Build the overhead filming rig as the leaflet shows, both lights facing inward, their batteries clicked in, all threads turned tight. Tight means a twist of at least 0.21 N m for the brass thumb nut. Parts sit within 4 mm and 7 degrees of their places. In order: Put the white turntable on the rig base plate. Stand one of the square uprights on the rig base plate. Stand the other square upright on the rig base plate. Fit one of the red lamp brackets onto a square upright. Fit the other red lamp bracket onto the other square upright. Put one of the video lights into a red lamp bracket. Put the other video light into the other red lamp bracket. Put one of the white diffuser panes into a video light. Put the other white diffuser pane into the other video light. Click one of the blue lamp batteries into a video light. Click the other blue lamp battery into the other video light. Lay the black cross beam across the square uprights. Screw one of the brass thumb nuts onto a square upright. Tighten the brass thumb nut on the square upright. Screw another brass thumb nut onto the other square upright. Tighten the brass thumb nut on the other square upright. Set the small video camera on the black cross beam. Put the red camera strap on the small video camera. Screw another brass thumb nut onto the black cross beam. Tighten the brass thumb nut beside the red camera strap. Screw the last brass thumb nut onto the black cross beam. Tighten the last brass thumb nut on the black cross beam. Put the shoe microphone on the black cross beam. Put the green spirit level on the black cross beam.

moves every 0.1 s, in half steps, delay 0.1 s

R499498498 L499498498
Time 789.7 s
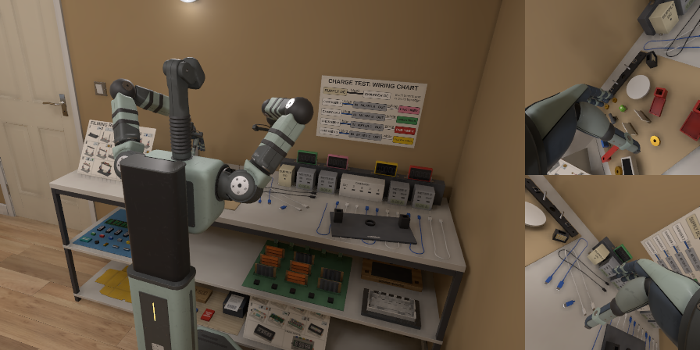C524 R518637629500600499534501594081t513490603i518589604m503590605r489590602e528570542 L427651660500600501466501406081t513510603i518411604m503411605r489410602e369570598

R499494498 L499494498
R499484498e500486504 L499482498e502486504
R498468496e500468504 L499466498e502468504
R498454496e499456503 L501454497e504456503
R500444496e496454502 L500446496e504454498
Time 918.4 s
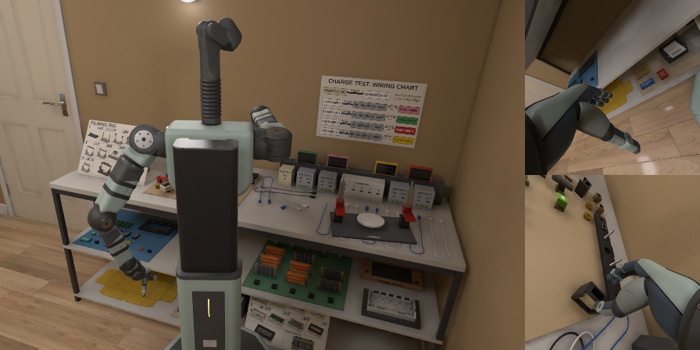C524 R485688695500600500457500590042t513512604i520566606m505567605r492534555e499596619 L380772567500600500503500400081t513510603i518411604m503410605r489410602e369660520

hold
hold
hold
R504498498
R506498497
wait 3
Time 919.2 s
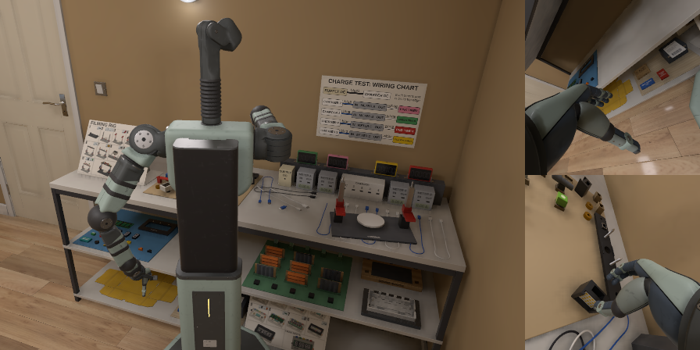C524 R485689695500600500457500590042t513512604i520566606m505567605r492534555e499596619 L380772567500600500503500400081t513510603i518411604m503410605r489410602e369660520

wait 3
R503512500
R504524501
R506532500499500501500
R506532500
R503530497
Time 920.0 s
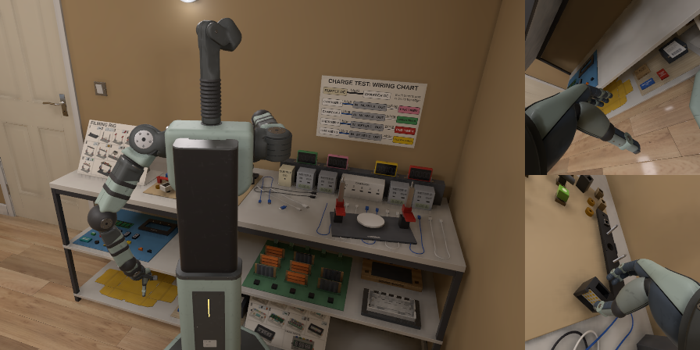C524 R486694695500600500457500590042t513512604i520566606m505567605r492534555e500600620 L380772567500600500503500400081t513510603i518411604m503410605r489410602e369660520

R501522499
R501510499
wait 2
Rt500502500i500498500m500498500
Rt500505500i500494500m500495500
Rt500509500i500491500m500492500
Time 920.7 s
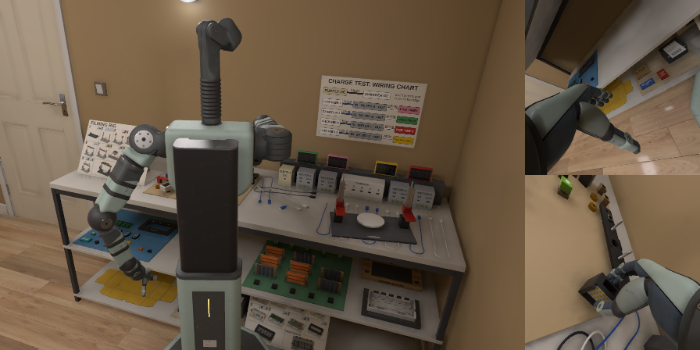C524 R486698695500600500457500590041t513512604i520566606m505566605r492534555e502605620 L380772567500600500503500400081t513510603i518411604m503410605r489410602e369660520

Rt500511500i500489500m500490500
Rt500511500i500494500m500492500
Rt500503500i500498500m500495500
Rt500502499i499496499m500498499
Rt501510497i499492498m500495498r500500498
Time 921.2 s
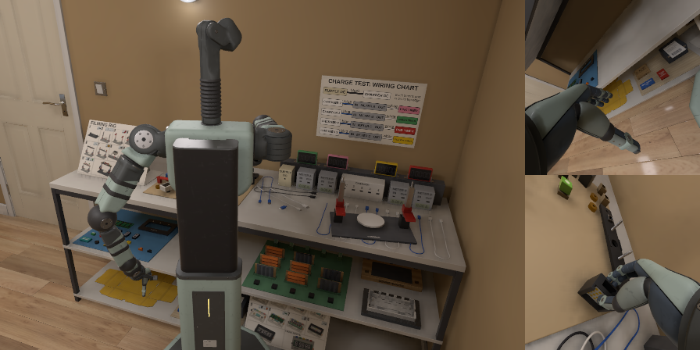C524 R486698695500600500457500590021t512522605i520556606m505556606r492534555e502605620 L380772567500600500503500400081t513510603i518411604m503410605r489410602e369660520

Rt502518495i499489497m499492497
Rt502520494m499492497r500500497
Rt502520493i498489496m500491496
Rt502520493i498488496r500500498
Rr500500498
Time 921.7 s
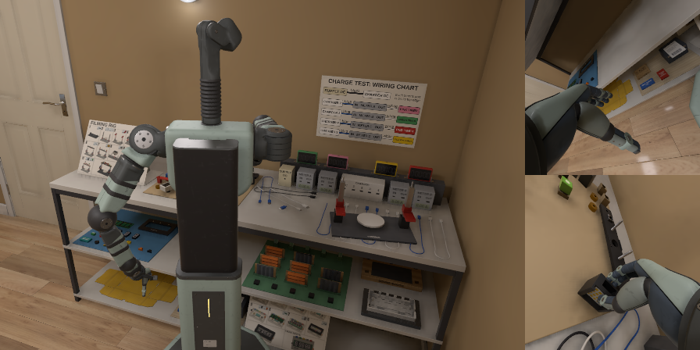C524 R486698695500600500457500590019t512523604i520554605m506555605r492534552e502605620 L380772567500600500503500400081t513510603i518411604m503410605r489410602e369660520

Rr500500498
hold
R503496497r500500498
R508486494
R519474488500498500500
R542468468500494500500r500501499
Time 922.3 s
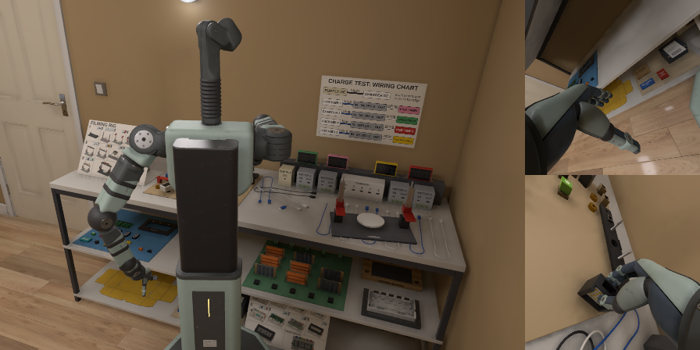C524 R486697695500600500457500590019t512523604i520554605m506555605r492534549e502604620 L380772567500600500503500400081t513510603i518411604m503410605r489410602e369660520

R564466450500492500500
R580466429499490499500
R585466415499486499500t503520494r500501499
R587466406499486499500
R583470402500486497500
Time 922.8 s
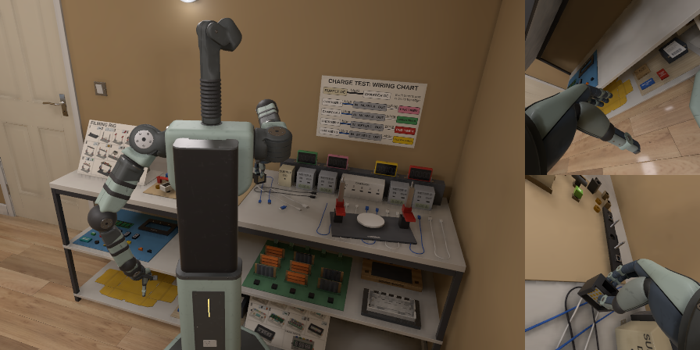C524 R503689681501600500449501586019t512523604i520554605m506554605r492535548e506587619 L380772567500600500503500400081t513510603i518411604m503410605r489410602e369660520

R581472398498486496500e528460490
R580474397497486497500e535468491
R578474396497486497500
R577476394499486499500
R577478394499484499500
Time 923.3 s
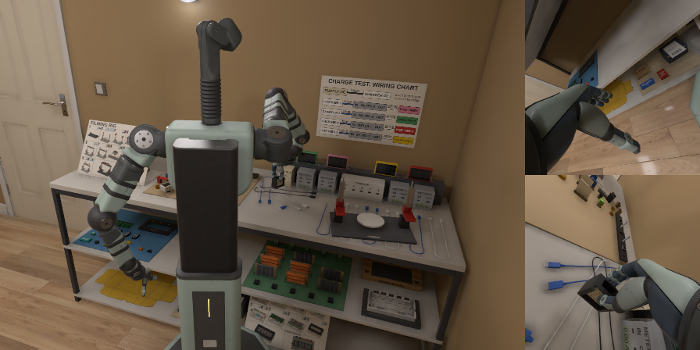C524 R524681655504600500440503580019t513523604i520554605m506554605r492536547e515576617 L380772567500600500503500400081t513510603i518411604m503410605r489410602e369660520

R575478393498484496500
R575476393498484496500
R574478394498482496500e585480466
R575478396500482497500e597470450
R577478394500480497500e592470443
